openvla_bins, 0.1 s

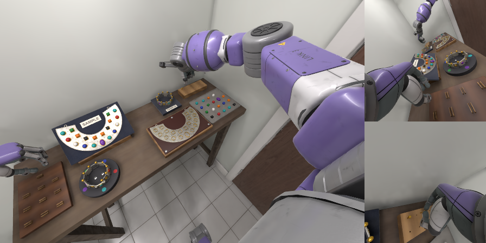R 27 -203 731, 14 63 76, 19 -78 60, 0, tips 17 36 106, 19 54 107, 6 43 70, -10 40 62. L -455 139 443, 12 48 87, -60 73 -33, 16, tips 15 -31 124, 24 -61 125, 6 -62 125, -10 -40 66. Base. Head -34 52. Camera 508, 0 -62 -79

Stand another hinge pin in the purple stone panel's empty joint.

120 132 113 128 127 127 0 129 129 128 128 128 128 128 128 127 128 128 128 128 128 128 128 128 128 42 128 128 128 128 128 128 128 128 128 128 128 128 128 128 128 128 128
